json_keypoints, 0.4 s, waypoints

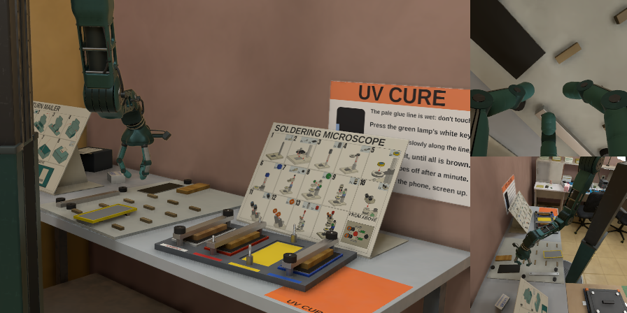R 168 432 80, 0 1 -100, -44 -90 -1, 39, tips 0 -28 152, 24 14 152, -24 14 152. Base. Camera 237 -1385 467, 13 98 -18, 99 -13 2
{"arm": {"points": [167.9, 431.0, 199.5, 181.1, 458.5, 79.7, 155.0, 405.5, 79.3], "thumb": [0.0, -28.0, 152.1], "index": [24.1, 13.9, 152.2], "middle": [-23.8, 13.8, 152.1]}, "base": [0.0, 0.0, 0.000]}

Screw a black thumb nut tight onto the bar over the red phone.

{"arm": {"points": [127.4, 474.5, 198.9, 136.9, 503.2, 79.0, 116.7, 447.5, 78.7], "thumb": [0.0, -27.7, 152.0], "index": [24.2, 13.5, 152.2], "middle": [-24.3, 13.7, 152.2]}, "base": [0.1, 0.0, 0.000]}
